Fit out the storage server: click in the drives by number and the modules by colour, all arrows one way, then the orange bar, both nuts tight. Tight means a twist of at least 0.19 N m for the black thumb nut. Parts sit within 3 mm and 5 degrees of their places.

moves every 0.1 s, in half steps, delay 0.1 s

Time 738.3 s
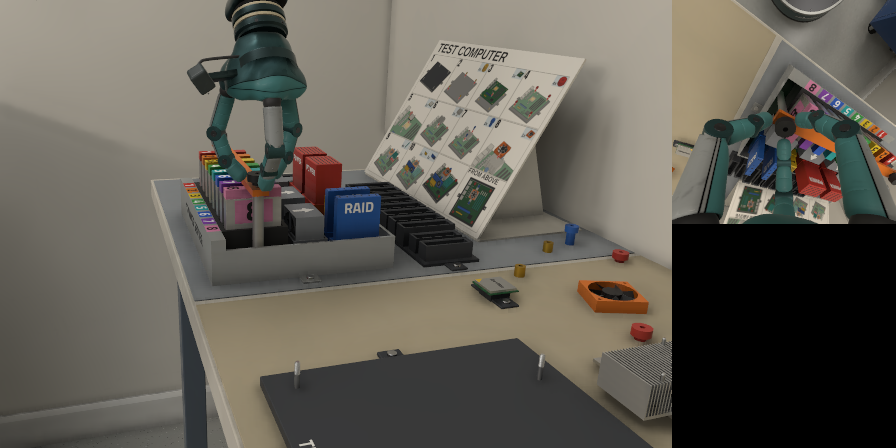C519 R477550443496600508452491587032t500475653i521512652m478512652e418484418

R498500500500382500500
R500502500500382500500
R500502500500382500500
R500500500500386498500
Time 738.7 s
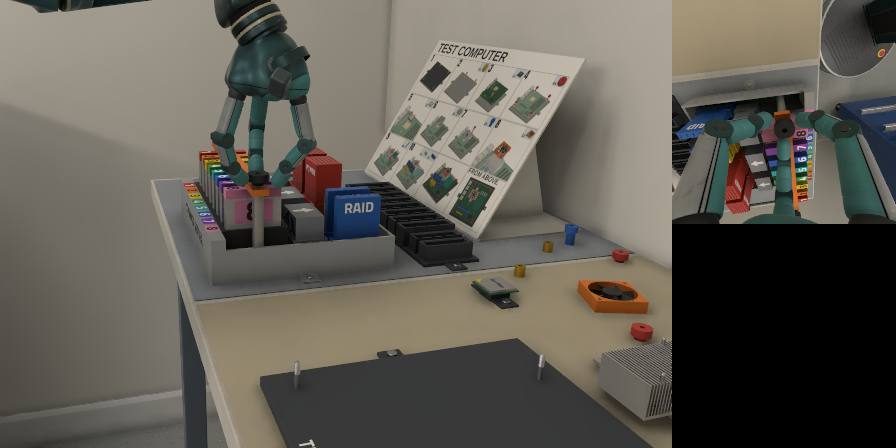C519 R477550443491600501402491518032t500475653i521512652m478512652e410492412

R502500500500420498500
R502500498500468498500
R500500498
hold
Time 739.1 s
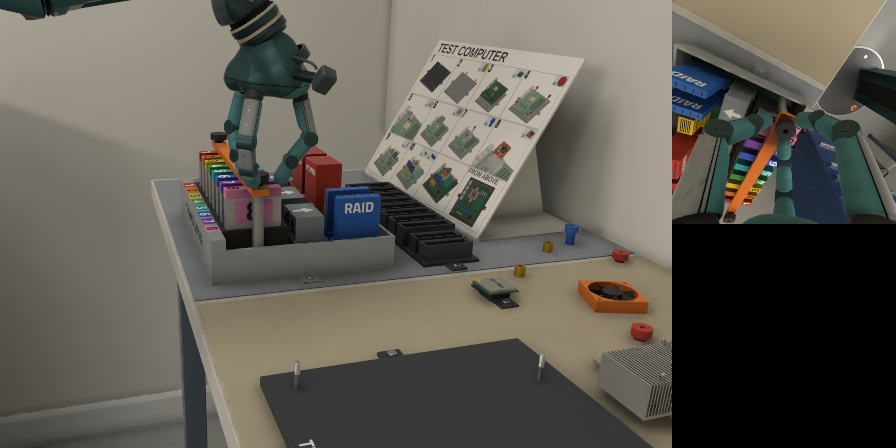C519 R478550443492600497404492472032t500475653i521512652m478512652e407494408

R498500500500500502500
hold
Rt500504500i497498500m503498500
Rt500505500i496498500m504498500
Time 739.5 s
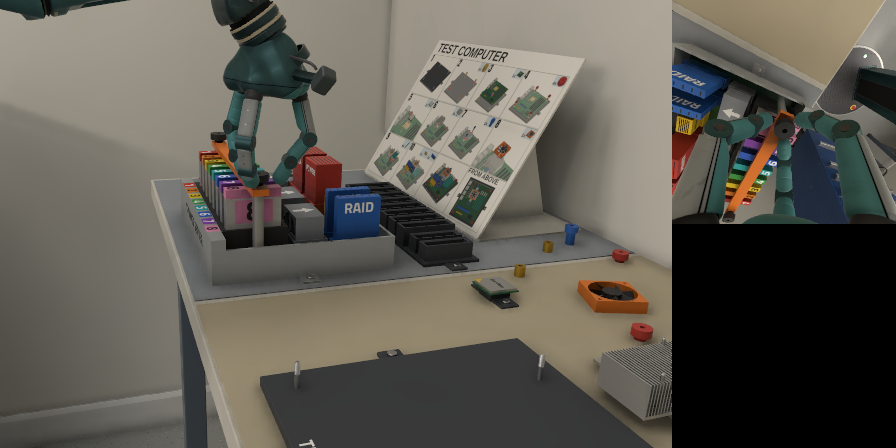C519 R477550443492600497405491472032t500475653i521512652m479512652e407494408

R500500500500502500500t500505500i496498500
Rt500505500i496498500m504498500
R500500500500504500500t500501500i499499500m501499500
R500500500500510500500t500510495i487493493m513493494
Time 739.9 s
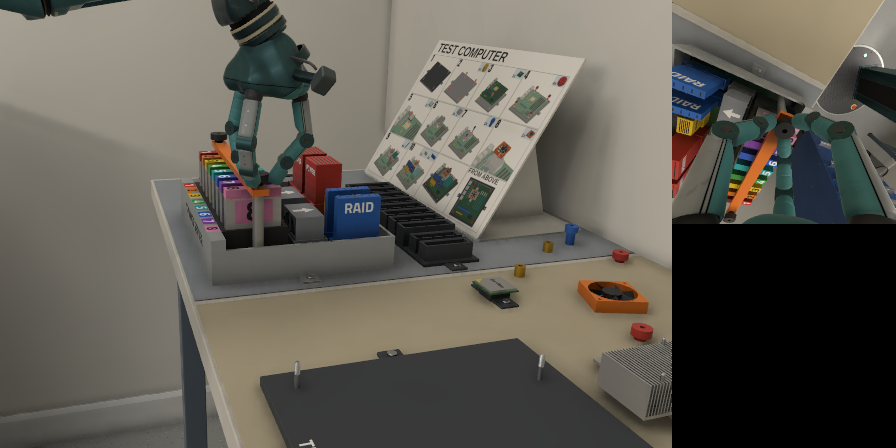C519 R477550443492600497404491473023t500481653i517510653m482510652e408494408

R500500500500528500500t500518490i477487485m523487486
R500500500500568500500t500520489i475486483m525486483
R498500500500602500500t500520489i475486483m525485482
R498498500500616500500t500522487i472484480m529483479
